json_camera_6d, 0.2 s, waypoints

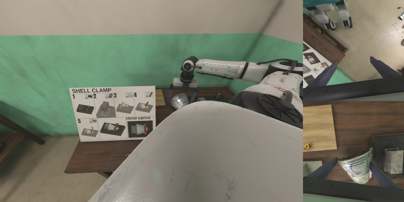R 188 7 669, 0 72 69, 99 10 -10, 124. L -425 176 182, 0 72 69, -62 55 -57, 128. Base. Head -52 44. Camera 561, 0 -72 -70
{"right": {"position": [0.188, 0.007, 0.669], "rotation": [0.141, -0.687, 0.712, 0.990, 0.098, -0.101], "gripper": 0.124}, "left": {"position": [-0.425, 0.176, 0.182], "rotation": [0.788, 0.427, -0.442, -0.615, 0.548, -0.567], "gripper": 0.128}, "base": [0.000, 0.000, 0.000], "head": [-0.907, 0.768]}

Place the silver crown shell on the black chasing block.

{"right": {"position": [0.188, 0.005, 0.667], "rotation": [0.141, -0.687, 0.713, 0.990, 0.097, -0.103], "gripper": 0.114}, "left": {"position": [-0.425, 0.177, 0.182], "rotation": [0.788, 0.427, -0.442, -0.615, 0.549, -0.566], "gripper": 0.128}, "base": [0.000, 0.000, 0.000], "head": [-0.906, 0.768]}
